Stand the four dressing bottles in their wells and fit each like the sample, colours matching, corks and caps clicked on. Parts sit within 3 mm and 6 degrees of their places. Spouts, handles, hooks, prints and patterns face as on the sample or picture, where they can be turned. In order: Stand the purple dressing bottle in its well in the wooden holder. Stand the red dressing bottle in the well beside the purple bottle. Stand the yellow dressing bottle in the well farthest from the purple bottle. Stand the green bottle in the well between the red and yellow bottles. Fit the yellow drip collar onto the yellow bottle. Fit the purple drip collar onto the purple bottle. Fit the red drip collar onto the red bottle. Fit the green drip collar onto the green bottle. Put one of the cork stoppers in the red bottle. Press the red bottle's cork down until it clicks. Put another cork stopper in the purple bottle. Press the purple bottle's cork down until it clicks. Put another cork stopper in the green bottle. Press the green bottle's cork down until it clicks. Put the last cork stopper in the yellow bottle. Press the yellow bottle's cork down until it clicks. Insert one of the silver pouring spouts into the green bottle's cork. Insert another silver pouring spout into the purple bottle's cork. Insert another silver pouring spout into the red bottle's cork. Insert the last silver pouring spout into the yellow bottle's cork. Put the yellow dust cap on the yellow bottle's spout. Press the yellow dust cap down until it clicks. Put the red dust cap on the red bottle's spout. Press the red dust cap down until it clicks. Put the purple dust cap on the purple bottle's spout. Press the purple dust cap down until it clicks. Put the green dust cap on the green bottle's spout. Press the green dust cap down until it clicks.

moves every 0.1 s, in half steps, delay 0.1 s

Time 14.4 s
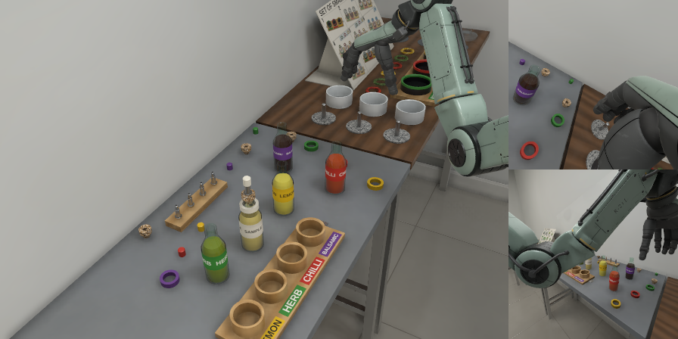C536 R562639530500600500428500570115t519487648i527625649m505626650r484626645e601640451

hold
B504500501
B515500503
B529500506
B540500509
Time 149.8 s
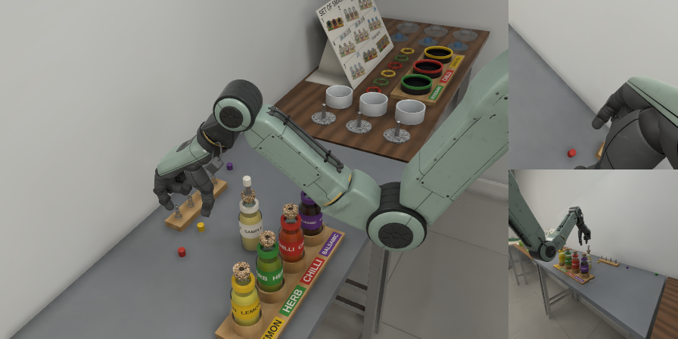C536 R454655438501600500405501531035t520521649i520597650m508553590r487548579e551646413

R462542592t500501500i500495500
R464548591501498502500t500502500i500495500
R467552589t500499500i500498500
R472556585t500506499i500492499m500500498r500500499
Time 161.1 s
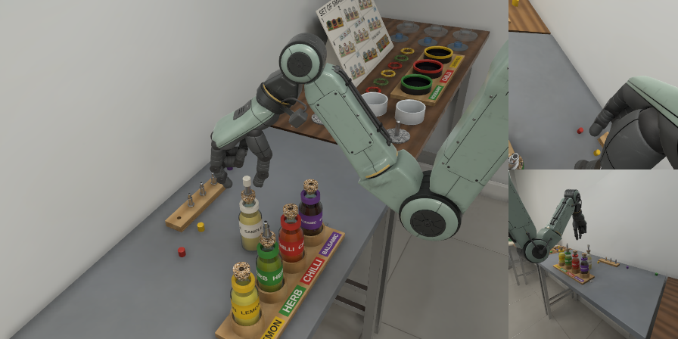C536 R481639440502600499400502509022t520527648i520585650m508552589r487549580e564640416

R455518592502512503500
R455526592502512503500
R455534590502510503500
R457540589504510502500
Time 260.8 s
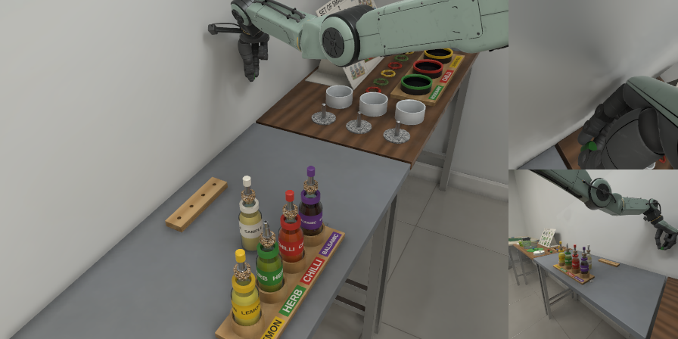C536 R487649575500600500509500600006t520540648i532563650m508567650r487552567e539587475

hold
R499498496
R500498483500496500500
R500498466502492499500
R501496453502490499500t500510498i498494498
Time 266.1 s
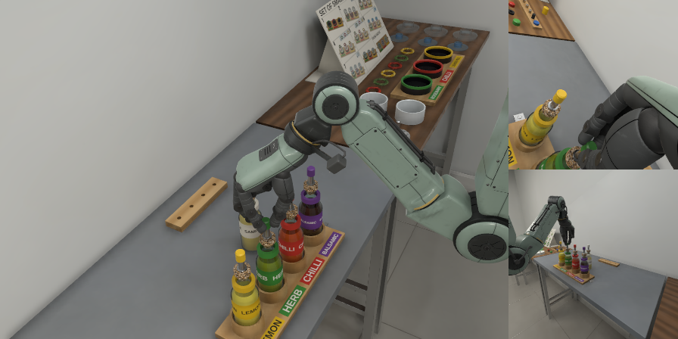C536 R493648415500600500400500499006t520540649i531563650m508567650r487552567e586646402

Rt500503499i500498500m500499500
Rt500500499i500500499m500501501
Rt500499499i500501499m500501500
Rm500501500
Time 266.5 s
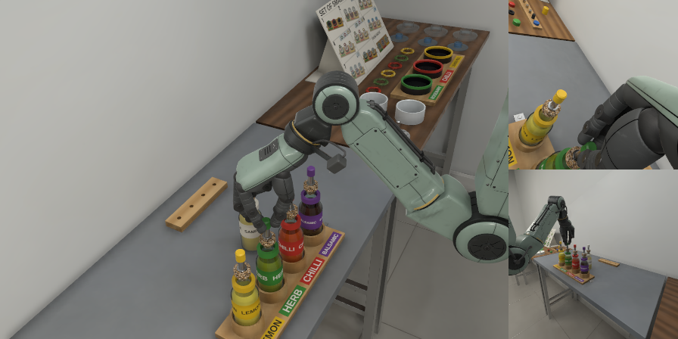C536 R493648415500600500400500499008t520538648i531563650m508567650r487552567e586646402

Rt500499500i500502500m500502499
Rt500498500i500504500m500504499
Rt500497501i499505501m501504500
R500498500t500498500i500503500r500499501
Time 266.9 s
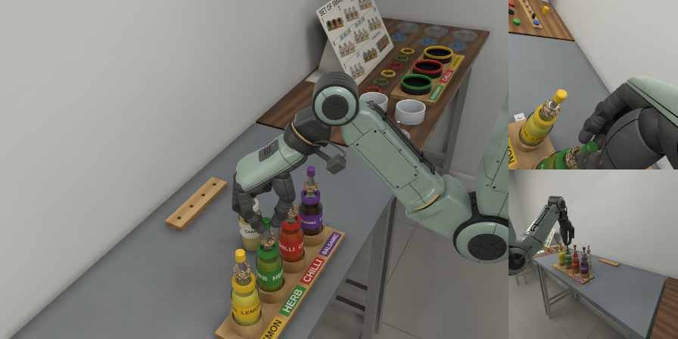C536 R493648415500600500400500499011t520537648i531565650m508570649r487552567e586646402

R501492502t500500501i500504500m500502500r500498506
R502484503t500502500i500505500
R502484503t500503500r500499507
R503486500t500503500r500499506
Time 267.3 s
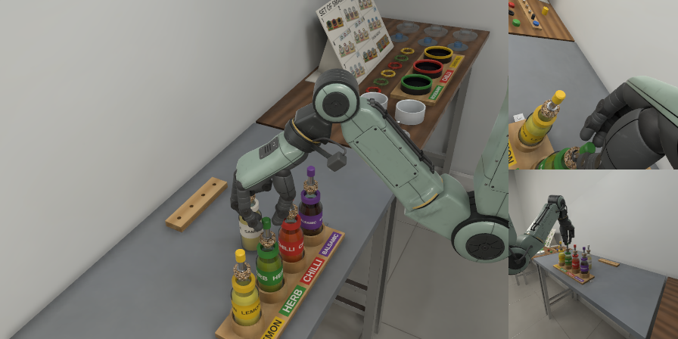C536 R493646416500600500400500499017t520536649i531571650m509573649r487550572e585646402

Rr500499506
hold
R500500500
hold
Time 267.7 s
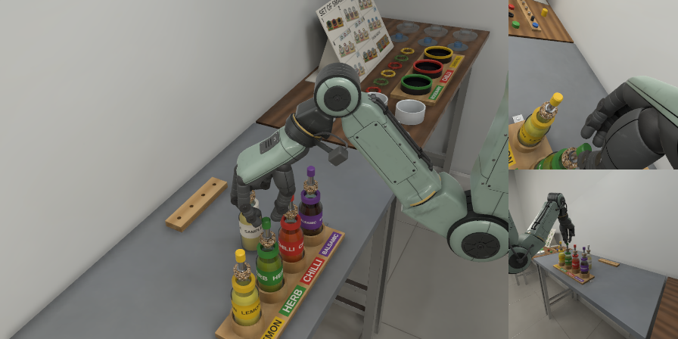C536 R494644416500600500400500499016t520538649i531573650m508573649r487548579e584646403

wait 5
Rt499504500i500495500m500497501
Rt499506500i500493500m500496501
Ri500493499m500495500
Rt500506500i500493500m500494500
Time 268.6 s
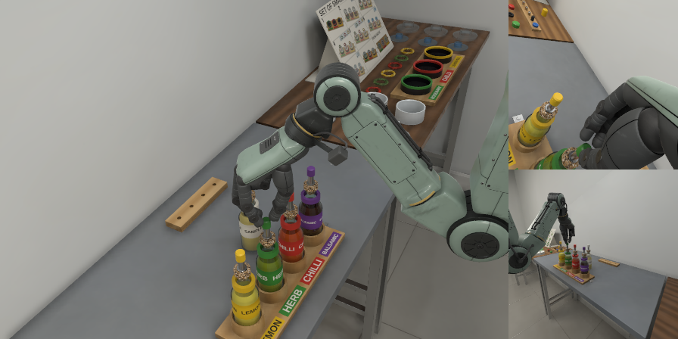C536 R494644416500600500400500499007t519543649i531568651m508570650r487548580e584646403

Rt500505500i500494500m500494500
Rt500501500i500497500m500499500
Rt501506497i499498498m499497497r500500499
Rt501512495i498497497m499495496r500500496
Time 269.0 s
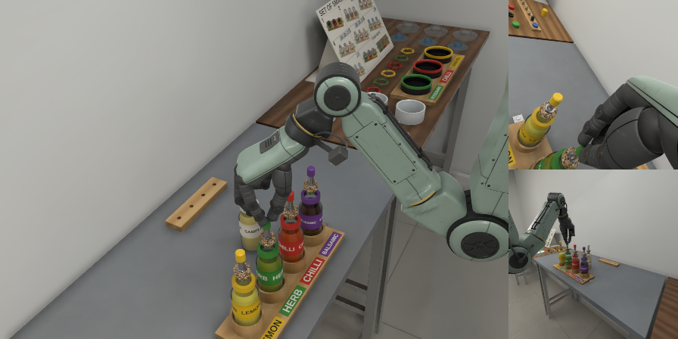C536 R494644416500600500400500499000t519545649i531562650m508567650r487548579e584646403

Rt502516494i498495497m499493496
Rt501510497i499496499m500495498r500500496
R500502500t501509497i499496499r500500497
R500504500i499495498r500500497
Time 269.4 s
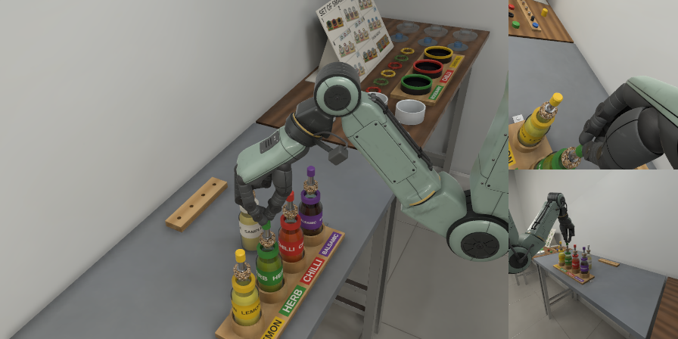C536 R494644416500600500400500499000t519552647i530562649m508563648r487548575e584646403

R500512500r500501497
R500520500r500501497
R502528499r500501497
R500538500r500501497
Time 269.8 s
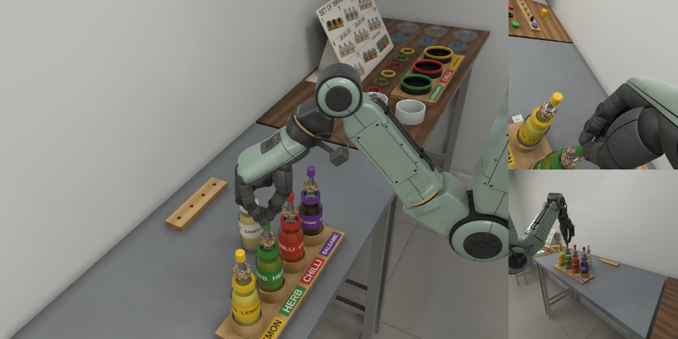C536 R494644416499600501400499499000t519551647i530562649m508562647r487549571e584646403

R499540498t502509497
R497542500r500501498
R494544499
hold
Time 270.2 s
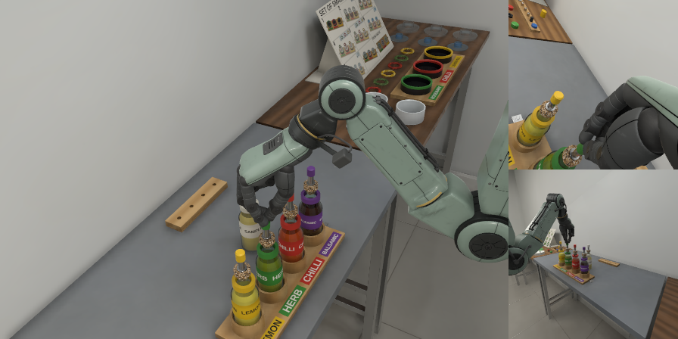C536 R494645416498600501400498499000t519553646i531564650m508561647r487551568e586646402

Rr500501499
hold
hold
R497530500
R497516500
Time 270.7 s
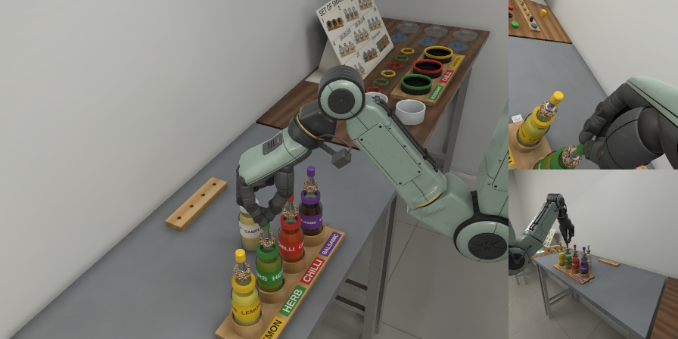C536 R494645416498600501400498499000t519554646i531564650m508562647r487552567e585646402

R494504499
R497496500
R502494499
hold
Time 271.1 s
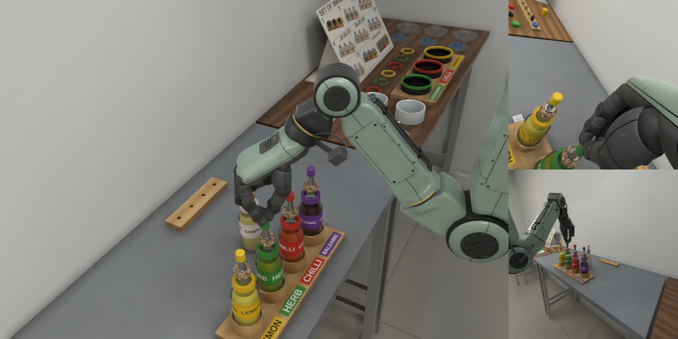C536 R494644416500600500400500499000t520553646i531563649m508563648r487552567e583646403

Rt501504499i499496499m500499500
Rt501505498i499495498m500498499
Rt501507498i499494498m500497499
Rt501509497i498493498
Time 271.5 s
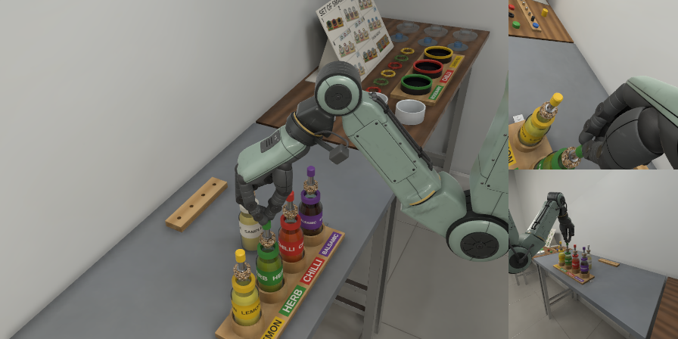C536 R494644416500600500400500499000t520552647i531563650m508563648r487552567e584646403

Rt501507497i499496498m500498499r500500501
Rt500498499i499502499m500504500r500498506
Rt500488501i501510500m500510501r500500508
Rt500485502i500512501m500512502r500498510
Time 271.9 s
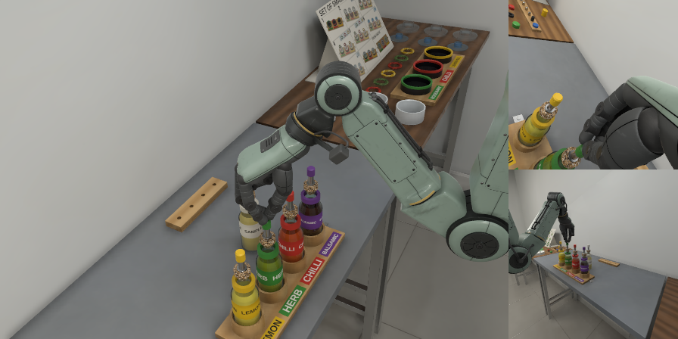C536 R494644416500600500400500499000t520552646i530564649m508564648r487550571e584646403

Rr500498508
hold
hold
hold
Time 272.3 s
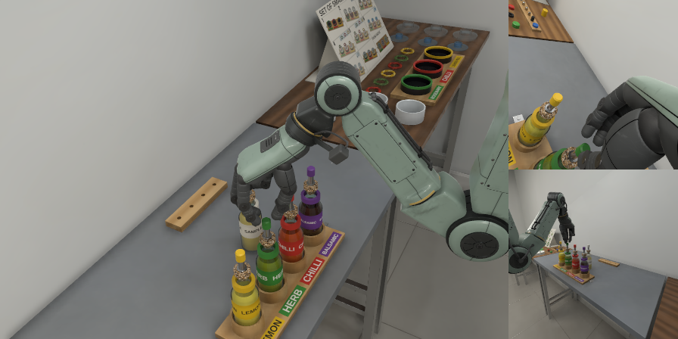C536 R494644416500600500400500499018t520538648i531575650m508575650r487548580e584646403

R500502500
R499506498
R499510498
R500514500
R500516500
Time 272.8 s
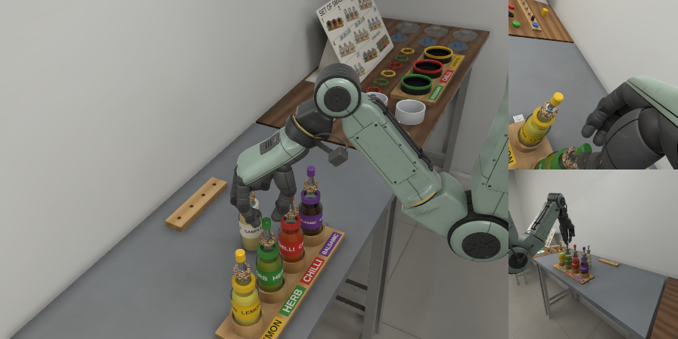C536 R494645416500600500400500499018t520537648i531575650m508575650r487548580e585646402

R500514500
R500510500
hold
hold
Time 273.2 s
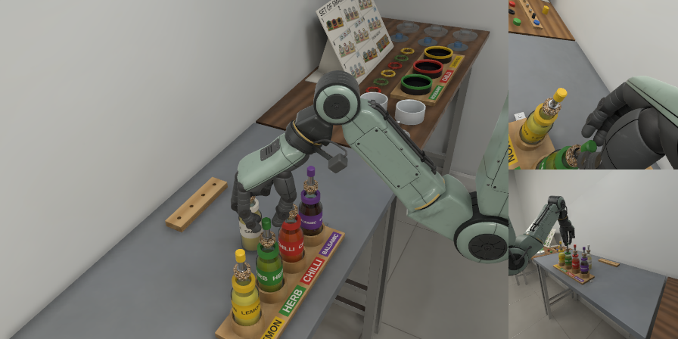C536 R494648416500600500400500499018t520537648i531575650m508575650r487548580e587646402

hold
Rt499503500i500496500m500496500
Rt499504500i500494500m500495500
Rt500504500i500494500m500495500
Rt500504501i500494500m500495500
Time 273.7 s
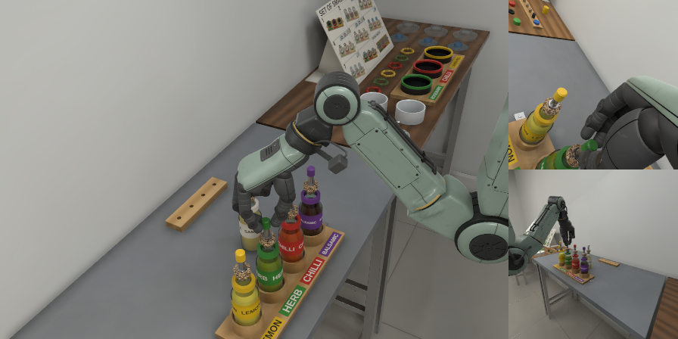C536 R494648416500600500400500499012t519540648i531571650m508571650r487548580e587646402

Rt500499501i500494500m500499500
Rt500499500i500493500
Rt501506498i500498499m500497499r500500499
Rt501512497i499498498m500495498r500500497
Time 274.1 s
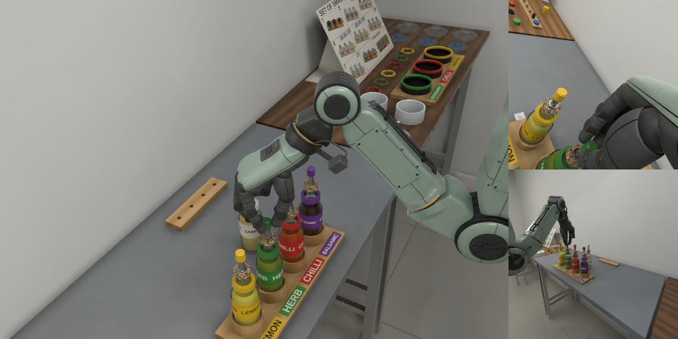C536 R494648416500600500400500499009t519539649i531565651m508570650r487548580e587646402

Rt501511497r500500496
Rt501510497i499497498r500500496
R501498502t501510497i499495498m499495497r500500496
Rm499494497r500500497
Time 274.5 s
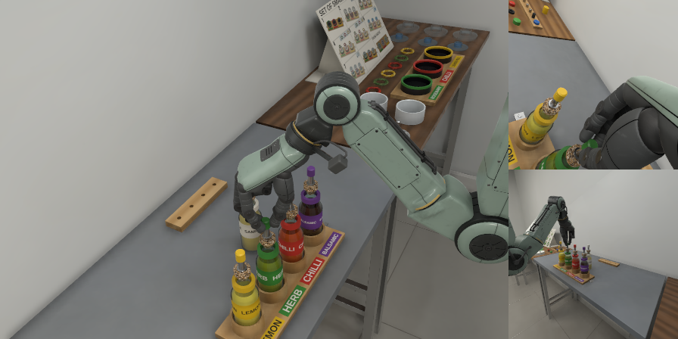C536 R494648416500600500400500499007t520542649i531567650m508570650r487548576e587646402

R501494502r500500497
R501488502m500494498r500501497
R501488502t500510497r500501497
Rr500501497
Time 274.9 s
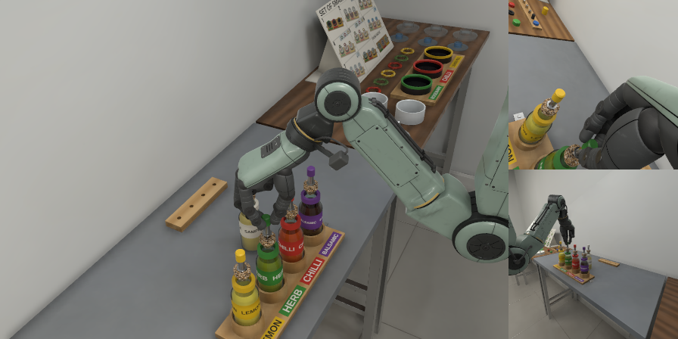C536 R494646416500600500400500499006t520542649i531566650m508569650r487549571e586646402

Rt500511497r500501497
hold
Rm500493497r500502498
R500504500i499495498
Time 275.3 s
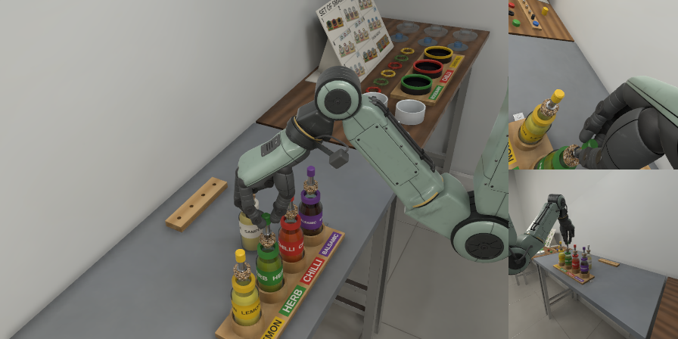C536 R494646416500600500400500499006t519542649i531566650m508569650r487550568e585646402

R500510500t501512496
R502512499
R502510499
R500508500i498494498
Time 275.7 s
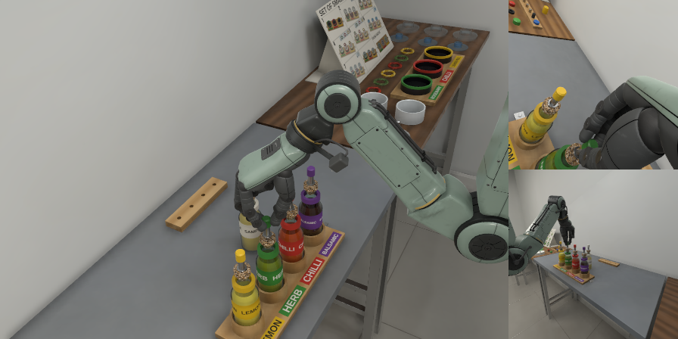C536 R494648416500600500400500499006t520543648i531566650m509569650r487552567e587646402

Rt501513496
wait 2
Rt500506498i499497499m500496498
R500504500t500499500i501500500m500499500
Ri500501500m500501500
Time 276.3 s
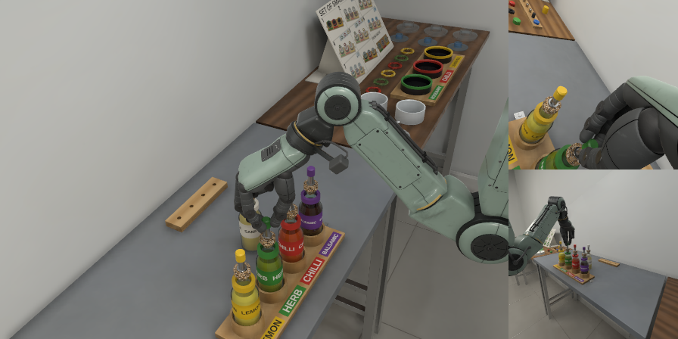C536 R494648416500600500400500499007t520542649i531566650m509569650r487552567e587646402

hold
Rt500500499i499501500m500502500
Rt500499500i500502500
Ri500501500m500501500
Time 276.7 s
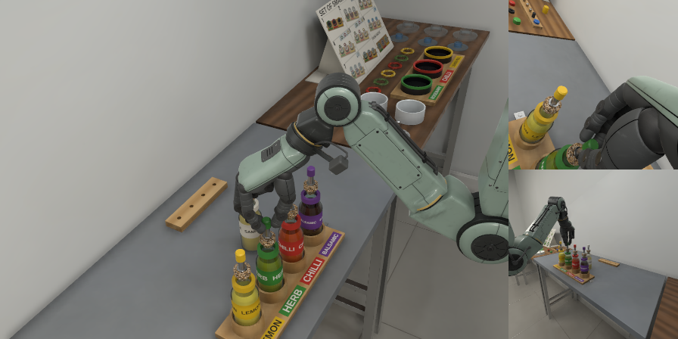C536 R494649416500600500400500499010t520540648i531568650m509571650r487552567e588646402

R500488500t500496500i500505500m500505500
R500470500t500493500i500510500m500507500r500498505
R488452501500498500500t500491500i500512500m500510500r500498506
R472442502t500489500i500512500m500510500r500499506
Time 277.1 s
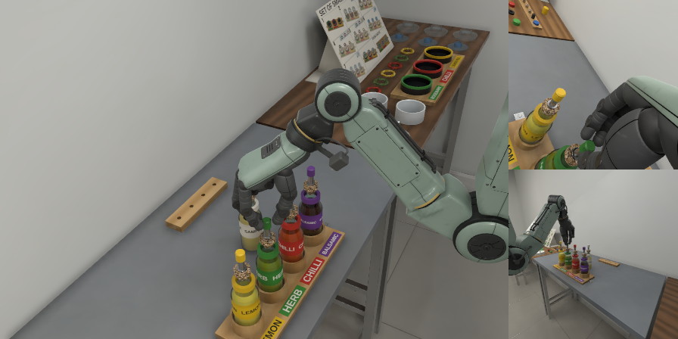C536 R494646416500600500400500499019t519536648i531573650m509576650r487551568e585646402

R451440503499498498500t500489500i500511500m500510500r500499507
R430442500499498498500t500489500i500511500m500510500r500499506
R414448496500498500500t500489500i500511500m500511500r500499505
R408456494500498500500t500489500i500511500m500511500
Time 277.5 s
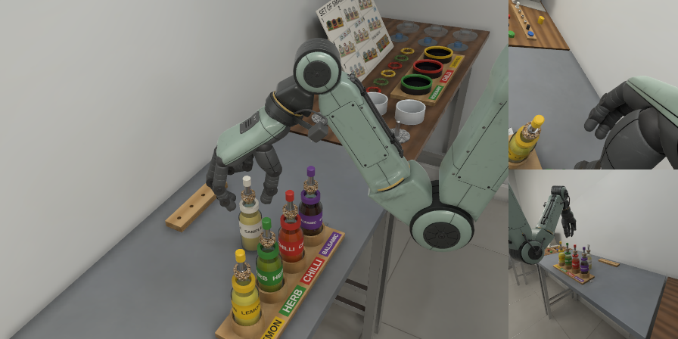C536 R484633416500600500400500497046t519523649i531588650m509588650r487549577e566642408

R409458485t500488500i500511500m500511500
R414458475501498502500t500489500i500510500m499510500
R425460459t500494500
R438462443
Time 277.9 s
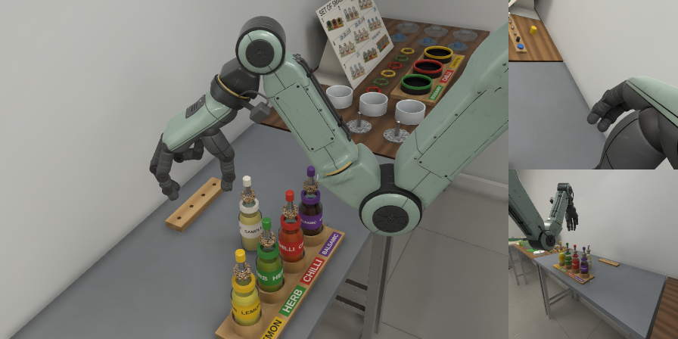C536 R464623413501600500400501495074t519509649i531602650m508602650r487549580e545633409

R462476429500502503500m500501500
R488490420500504503500
R504506436500504503500
R507518461498504501500
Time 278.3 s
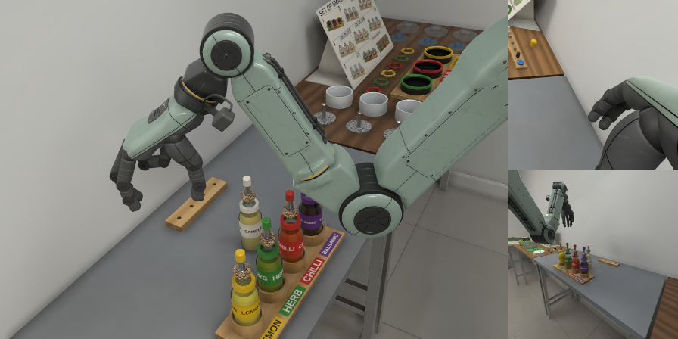C536 R455618398500600500400500497079t519507649i531605650m508605650r487549580e536629402

R506516484
R500508497500500500500
hold
R500500500
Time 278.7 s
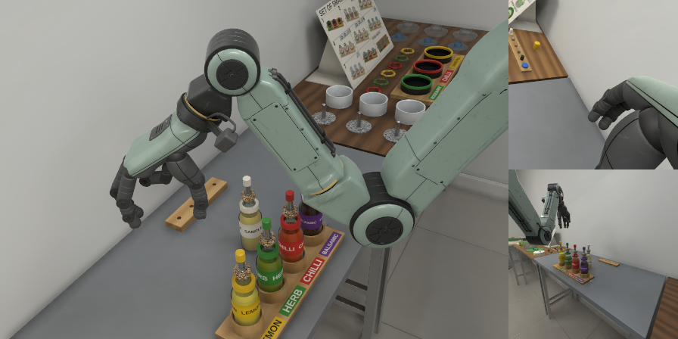C536 R456620393500600500400500498079t519507649i531605650m508605650r487549580e539631399

hold
hold
hold
hold
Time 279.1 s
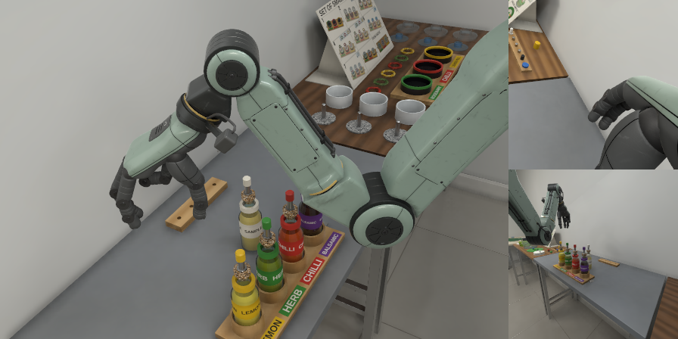C536 R456620393500600500400500498079t519507649i531605650m508605650r487549580e539631399

hold
hold
hold
hold
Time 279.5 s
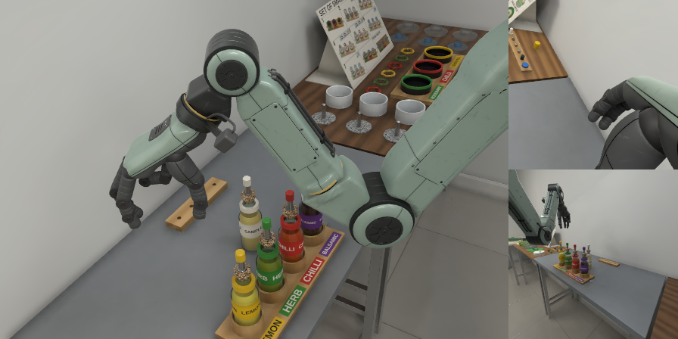C536 R456620393500600500400500498079t519507649i531605650m508605650r487549580e539631399

hold
hold
hold
hold
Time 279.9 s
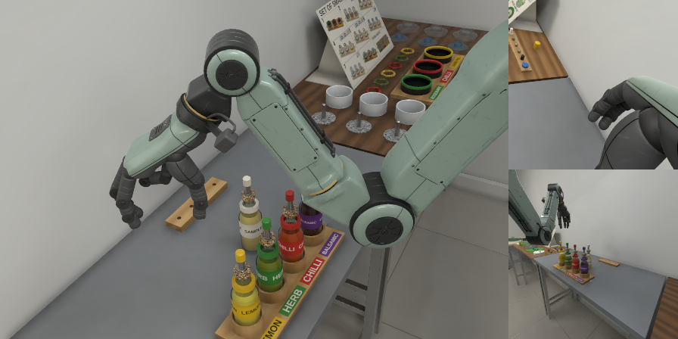C536 R456620393500600500400500498079t519507649i531605650m508605650r487549580e539631399

done
